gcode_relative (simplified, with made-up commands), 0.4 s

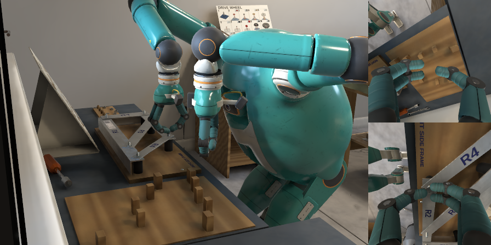R 385 43 65, 1 0 -100, 100 9 1, 5, tips 0 -13 130, 12 9 131, -12 8 131. L 430 403 137, 0 -1 -100, 51 86 -1, 19, tips 0 19 129, 12 -18 131, -12 -17 130. Base. Camera 830 1262 504, -36 -88 -30, -93 37 1

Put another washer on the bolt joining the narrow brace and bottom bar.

T1 G91 G1 X-0.1 Y0.2 Z-10.5 A0.0 B0.0 C0.0 S0.1
T2 G91 G1 X0.0 Y0.0 Z0.0 A0.0 B0.0 C0.0 S19.2
